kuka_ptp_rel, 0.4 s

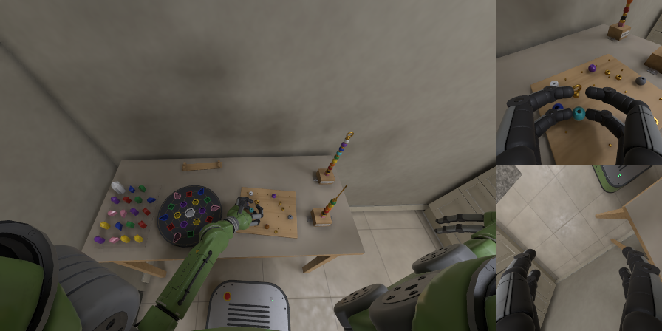R joints 63 5 80 23 128 137 6, 300 -634 219, 0 0 -100, 51 86 0, 126, tips 18 -74 147, 18 74 147, -18 74 147, -18 -74 147. L joints -22 -47 46 80 35 -28 64, 444 0 50, 70 -48 -53, -57 -82 -1, 15, tips 18 15 131, 18 -15 131, -18 -17 132, -18 17 132. Torso joints 775. Base. Camera 105 2 812, 58 4 -81, 6 -100 0

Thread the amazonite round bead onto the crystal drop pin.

R: PTP_REL {A1 -0.03, A2 0.08, A3 -0.07, A4 -0.02, A5 0.00, A6 -0.02, A7 0.04}
L: PTP_REL {A1 -6.93, A2 -5.74, A3 10.62, A4 4.58, A5 -10.59, A6 -8.76, A7 17.65}
L: SET_middle({middle_x 0.0, middle_y 2.1, middle_z -1.4})
L: SET_ring({ring_x 0.0, ring_y -1.1, ring_z -0.4})
